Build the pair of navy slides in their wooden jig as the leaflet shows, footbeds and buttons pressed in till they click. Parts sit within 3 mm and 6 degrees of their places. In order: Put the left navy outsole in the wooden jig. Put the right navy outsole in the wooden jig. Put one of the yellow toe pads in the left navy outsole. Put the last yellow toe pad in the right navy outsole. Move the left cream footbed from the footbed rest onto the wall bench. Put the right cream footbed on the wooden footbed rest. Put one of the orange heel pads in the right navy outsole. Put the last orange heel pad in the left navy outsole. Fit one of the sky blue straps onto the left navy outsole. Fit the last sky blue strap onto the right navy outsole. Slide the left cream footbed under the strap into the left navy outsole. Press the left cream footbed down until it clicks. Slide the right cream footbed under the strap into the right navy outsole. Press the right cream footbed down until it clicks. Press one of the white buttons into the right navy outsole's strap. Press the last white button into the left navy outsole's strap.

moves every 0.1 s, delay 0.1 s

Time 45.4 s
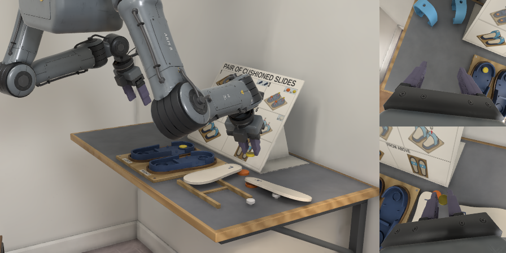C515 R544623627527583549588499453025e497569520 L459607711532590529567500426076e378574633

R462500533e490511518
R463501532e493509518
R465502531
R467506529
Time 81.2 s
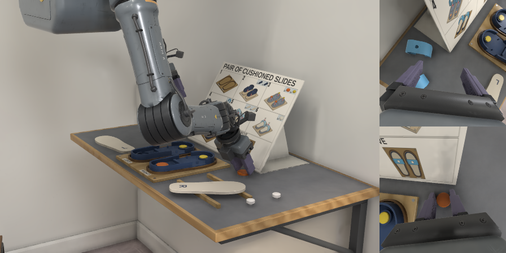C515 R543639632538583540573500432034e489575528 L489612737539588474445500416094e392531737

R483471506499495501500
R471472510498490501500
R460479514498487501500
R453487517498485502500e491504505
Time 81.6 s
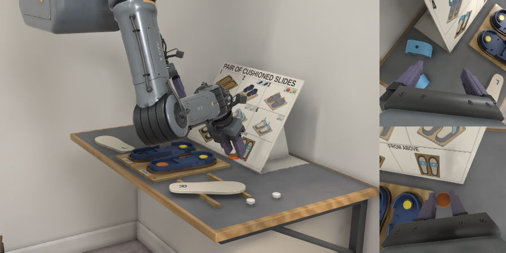C515 R534627636533584543580499440034e487575527 L489612737539588474445500416094e392531737

R449493518498484502500e490504507
R448497519499483501500e492504507
R447499519499482501500e495503507
R447499519500482501500e496503509
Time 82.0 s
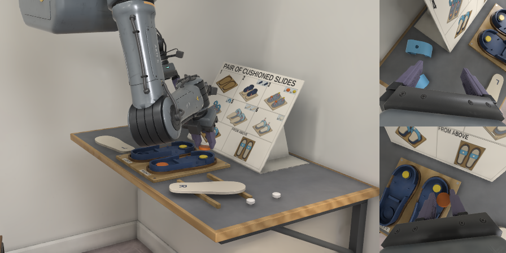C515 R511624644520586547592500462034e484577529 L489612737539588474445500416094e392531737

R448498520501483501500e505502509
R447499519501483500500e511501511
R449500517501483500500e510501512
R450501517502484501500e513500515
